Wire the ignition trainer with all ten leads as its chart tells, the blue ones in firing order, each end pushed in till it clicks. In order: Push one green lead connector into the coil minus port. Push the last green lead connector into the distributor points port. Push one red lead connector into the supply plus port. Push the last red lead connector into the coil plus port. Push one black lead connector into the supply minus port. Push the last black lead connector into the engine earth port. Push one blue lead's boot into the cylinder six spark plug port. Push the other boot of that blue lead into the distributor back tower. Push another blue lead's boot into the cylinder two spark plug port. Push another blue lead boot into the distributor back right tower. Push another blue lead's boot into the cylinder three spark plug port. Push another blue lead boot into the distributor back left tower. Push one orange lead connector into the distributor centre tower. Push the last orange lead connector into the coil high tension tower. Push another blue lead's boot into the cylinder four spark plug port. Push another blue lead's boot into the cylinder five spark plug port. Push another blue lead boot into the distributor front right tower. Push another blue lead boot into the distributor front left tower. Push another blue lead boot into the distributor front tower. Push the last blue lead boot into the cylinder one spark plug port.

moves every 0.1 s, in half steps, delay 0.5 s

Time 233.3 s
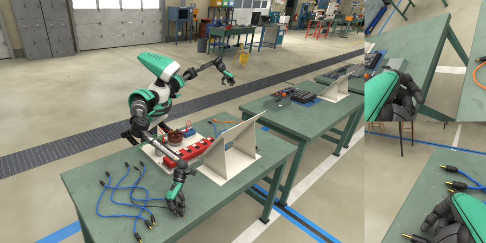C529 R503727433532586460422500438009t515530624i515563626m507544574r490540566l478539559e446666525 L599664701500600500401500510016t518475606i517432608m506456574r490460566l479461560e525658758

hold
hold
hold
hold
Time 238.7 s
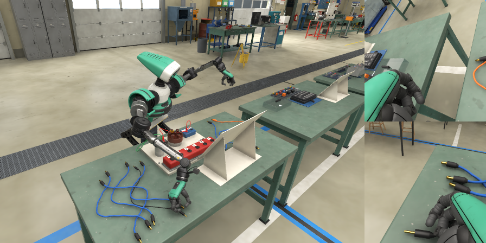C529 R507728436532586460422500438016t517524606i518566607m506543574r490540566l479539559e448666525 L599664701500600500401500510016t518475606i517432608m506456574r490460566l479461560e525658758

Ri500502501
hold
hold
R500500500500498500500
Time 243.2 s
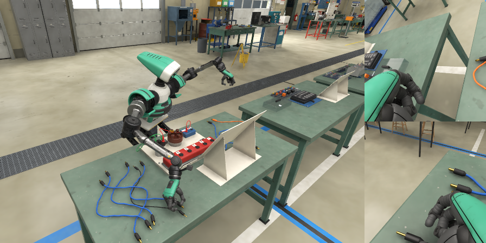C529 R502725437538586466434500425012t517528607i518566608m506544574r490540566l479539560e435665524 L599664701500600500401500510016t518475606i517432608m506456574r490460566l479461560e525658758

R499404502
R500396500e489470504
R501394498e498468504
R500394500e500472504
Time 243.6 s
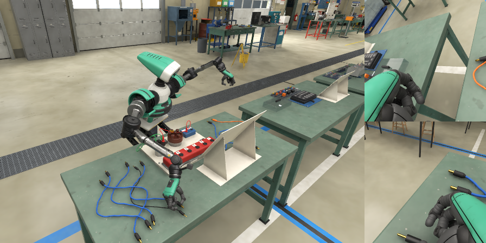C529 R502720437538586466434500425014t517527606i517567608m506544574r490540566l479539560e434664524 L599664701500600500401500510016t518475606i517432608m506456574r490460566l479461560e525658758

R498398499497500501500e503474504
R498408499
R500422500
R500444500
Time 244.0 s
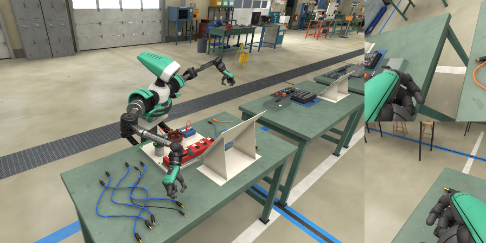C529 R502699437539586466434500425016t517526606i517569608m506544574r490540566l479539560e432658524 L599664701500600500401500510016t518475606i517432608m506456574r490460566l479461560e525658758

R501462498
R501482498
R500494500
hold
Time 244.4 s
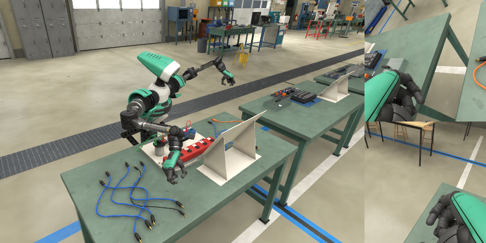C529 R502679437538586466434499425016t517526606i517569608m506544574r490540566l479539560e433653525 L599664701500600500401500510016t518475606i517432608m506456574r490460566l479461560e525658758

hold
Rt500499501i500501502
Rt500494509i498508510
Rt500481517i497522517
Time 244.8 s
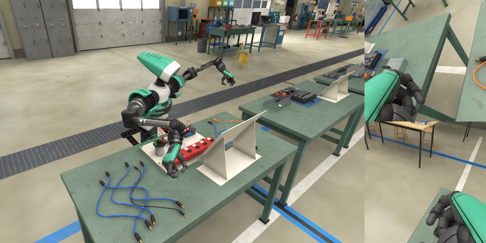C529 R502674437538586466434499425016t517526606i517569608m506544574r490540566l479539560e435652525 L599664701500600500401500510016t518475606i517432608m506456574r490460566l479461560e525658758

Rt501471516i499529513
Rt499470507i501523505
Ri501512500
Rt497492499i500507499
Rt498496499
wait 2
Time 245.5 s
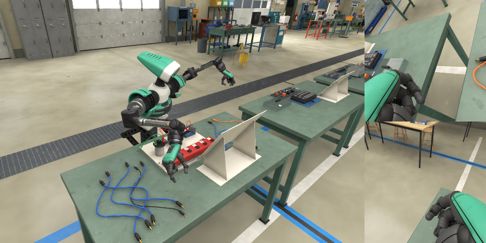C529 R502674437538586466434499425045t518508623i514591625m506544574r490540566l479539560e435652525 L599664701500600500401500510016t518475606i517432608m506456574r490460566l479461560e525658758

hold
hold
hold
hold
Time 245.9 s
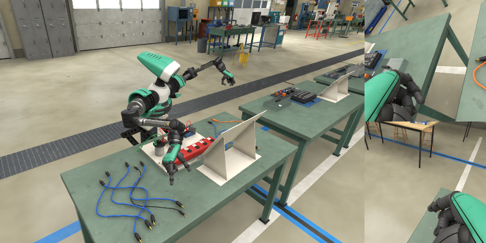C529 R502674437538586466434499425070t515489623i515604624m506544574r490540566l479539560e435652525 L599664701500600500401500510016t518475606i517432608m506456574r490460566l479461560e525658758

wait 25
R499522502t500510502i500496501
R498550504t500515502i500491501
R496578505501498498500t500517501i500488500
R494594504t500512500i500493499
R494602504t500511500e484522497
R496602505503498499500t500512500i500494499
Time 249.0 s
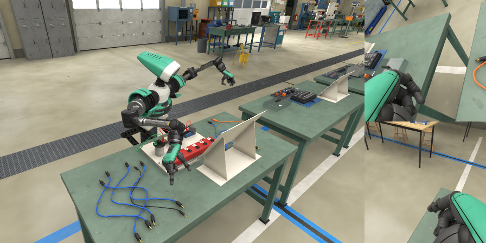C529 R502676437538586466434499425069t515489623i515603625m506544574r490540566l479539560e434652525 L599664701500600500401500510016t518475606i517432608m506456574r490460566l479461560e525658758

R497600505t500514500i500489500
R496600503t500511500i500488500
R497590501t500509500i500488500
R499576502t500508500i500488500
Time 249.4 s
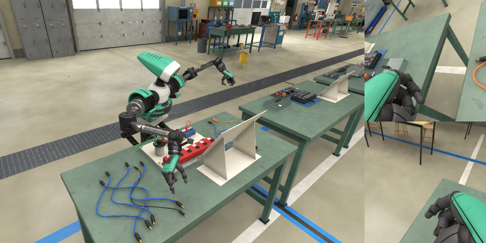C529 R501695438539586466435500424044t515508624i515590625m506544574r490540566l479539560e430658524 L599664701500600500401500510016t518475606i517432608m506456574r490460566l479461560e525658758

R499554502t500503500i500488500
R499534502t501504499i501494499m500500499r500500499l500500499
R500516500t500501500i500499500m500500499r499500500l501500500
Rt500502499i500497499
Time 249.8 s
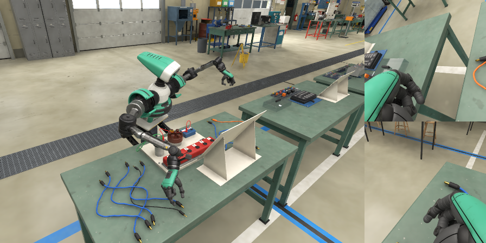C529 R501716438539586467435500424024t515522625i515577625m506544574r490540566l479539560e430663524 L599664701500600500401500510016t518475606i517432608m506456574r490460566l479461560e525658758

Rt501511497i501487497m500500498r500500498l500500498
Rt500499500i499500500m500500501r501500500l499500500
Rt501507499i501495499m500500499r500500499l500500499
Rt499495502i499506502m500500502r500500501l500500501
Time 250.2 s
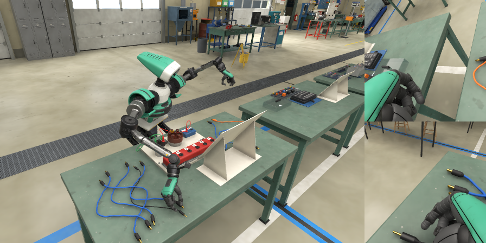C529 R500724438539586467435500424013t515527624i516567625m506544574r490540566l479539559e431665524 L599664701500600500401500510016t518475606i517432608m506456574r490460566l479461560e525658758

Rt500504499i500496499m500500499r500500499l501500500
R500498500t499496501i499504501m500500501r500500501l500500501
hold
hold
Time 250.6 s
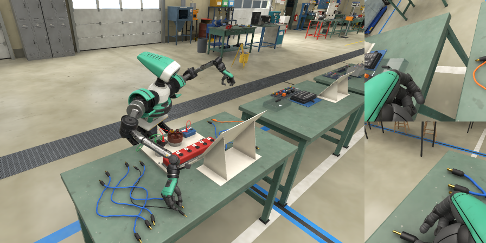C529 R500724438539586467435500424007t515531623i516562624m506543574r490540565l478539559e431665524 L599664701500600500401500510016t518475606i517432608m506456574r490460566l479461560e525658758

hold
R501500498500502500500t500502500i500499500
R504500495t501508498i501494498m500500499r500500498l501500499
R507502494500502500500t500503500i500499500m499500500r500500499l501500500e519494498
R508502493500504500500t501507498i501494498m500500498r500500498l501500499
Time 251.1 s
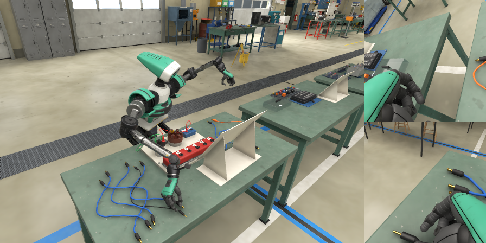C529 R500724438539586467435500424010t515529624i515565625m506544574r490540566l478539560e431665524 L599664701500600500401500510016t518475606i517432608m506456574r490460566l479461560e525658758

R508502493t501510497i501491497m500500497r500500497l500500497
R507504494500504500500t500496501i499502501m500500501r500500501l500500501
R508502493
R505502494500502500500r500500502l500500502
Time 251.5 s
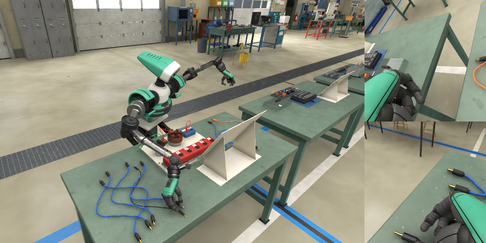C529 R501725438539586467434500424004t515534623i516561624m506544574r490540565l479539559e433665524 L599664701500600500401500510016t518475606i517432608m506456574r490460566l479461560e525658758

R504504495500502500500r500500501
R504504497
R502504496
R499506497
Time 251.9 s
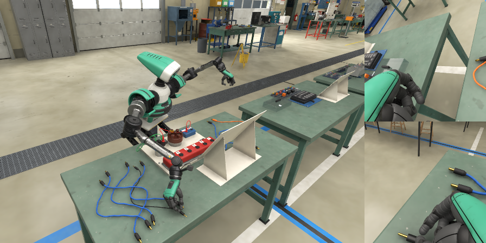C529 R503725436538586465433500426004t516534624i516561625m506543574r490540565l479539559e437665524 L599664701500600500401500510016t518475606i517432608m506456574r490460566l479461560e525658758

R500508500500502500500
R500510500
R500510500
R499510502
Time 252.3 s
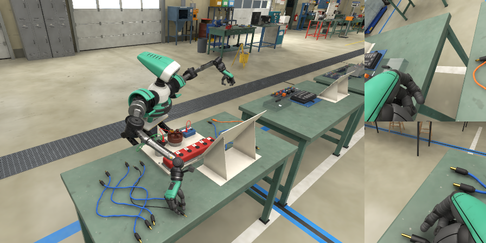C529 R504726435538586465432500427008t515530624i515563625m506544574r490540566l479539560e439665524 L599664701500600500401500510016t518475606i517432608m506456574r490460566l479461560e525658758

R500500500
hold
hold
Ri500501500
